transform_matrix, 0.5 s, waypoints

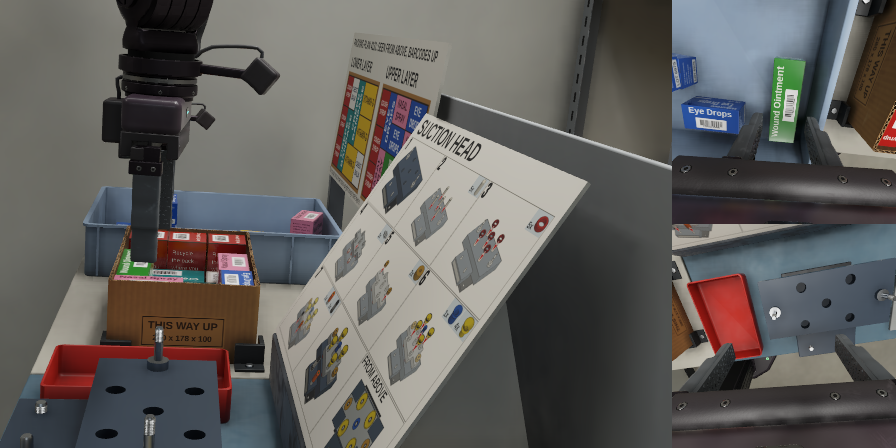R 408 -348 220, 0 0 -100, 0 -100 0, 110. L 329 272 107, 1 1 -100, 12 -99 -1, 46. Base. Camera 491 -1118 409, 10 97 -22, 99 -8 9
right matrix: 1.000 0.000 -0.002 0.408 0.000 -1.000 0.000 -0.348 -0.002 0.000 -1.000 0.220; gripper: 0.110
left matrix: 0.993 0.117 0.005 0.329 0.117 -0.993 0.008 0.272 0.006 -0.007 -1.000 0.107; gripper: 0.046
base: 0.000 0.000 0.000

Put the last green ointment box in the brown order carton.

right matrix: 1.000 0.000 -0.002 0.408 0.000 -1.000 0.001 -0.348 -0.002 -0.001 -1.000 0.220
left matrix: 0.994 0.107 0.004 0.329 0.107 -0.994 0.008 0.271 0.004 -0.008 -1.000 0.054
